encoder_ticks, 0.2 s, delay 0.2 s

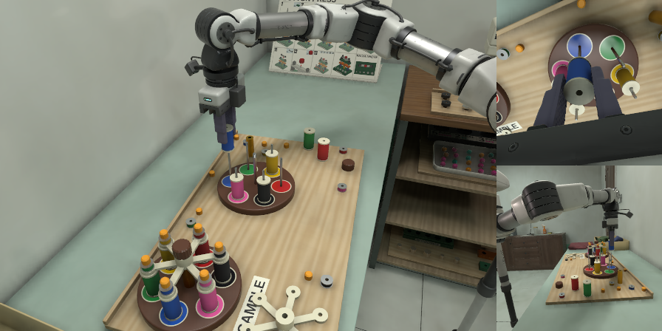R joints 29 102 -83 86 -79 97 -122, 781 143 160, 0 0 -100, 0 -100 0, 28. Torso joints 523. Base. Camera 406 742 576, 39 -71 -58, -89 -45 -5
2382,3206,1100,3030,1152,3153,664,28,523,0,0,2048

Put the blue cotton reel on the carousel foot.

2385,3201,1096,3035,1148,3148,665,0,523,0,0,2048
